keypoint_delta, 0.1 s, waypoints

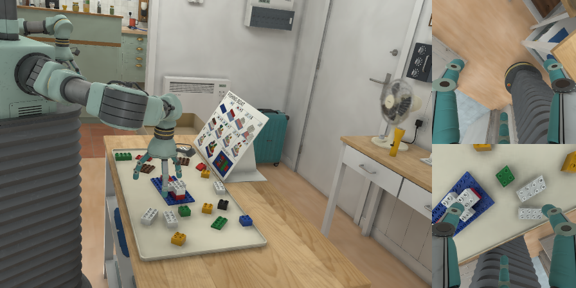R -113 546 1074, -1 100 0, -67 -1 -75, 142, tips 0 -83 146, 68 40 146, -68 40 146. L -667 418 1756, 0 100 0, 100 0 7, 142, tips 0 82 147, 71 -41 147, -71 -41 147. Base. Camera 648, 4 35 94, 99 -12 0

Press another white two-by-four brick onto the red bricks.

R481507424454499530549502471t500501500i500500500m500500500 L500501501 B500500500
